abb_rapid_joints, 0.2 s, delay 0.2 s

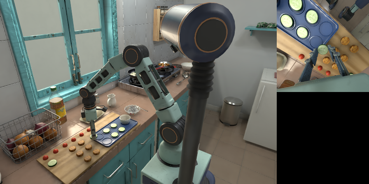R joints 3 31 13 104 -10 47 -38, 512 59 71, 0 0 -100, -80 60 0, 43. Torso joints 319. Base. Camera -209 618 750, 52 -74 -42, -82 -58 0
MoveAbsJ [3.4,30.6,13.4,103.8,-9.6,46.7,-38.4], vmax, fine, tool0;
g_MoveTo 43.5;
Set_torso [318.7];
Set_base [0.0,0.0,0.0];

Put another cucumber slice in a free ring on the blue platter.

MoveAbsJ [7.0,31.6,12.7,104.9,-9.8,44.6,-42.3], vmax, fine, tool0;
g_MoveTo 43.3;
Set_base [0.0,-0.1,0.0];
